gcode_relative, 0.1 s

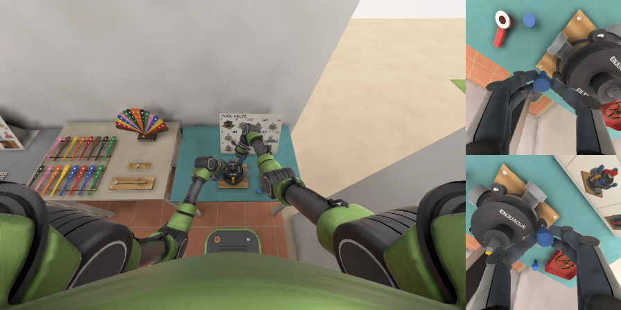R 576 -53 935, 4 -3 -100, 73 -69 5, 17, tips 0 -17 145, 12 16 147, -12 17 146. L 467 83 927, -2 5 -100, 54 -84 -6, 17, tips 0 17 144, 12 -17 147, -12 -17 147. Base. Head 0 60. Camera 101 1 1819, 50 0 -87, 0 -100 0

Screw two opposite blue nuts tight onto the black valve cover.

T1 G91 G1 X0.0 Y-0.3 Z-0.5 A0.0 B-0.2 C1.1 S1.9
T2 G91 G1 X0.7 Y-2.8 Z-2.2 A-0.4 B-0.2 C2.5 S2.0
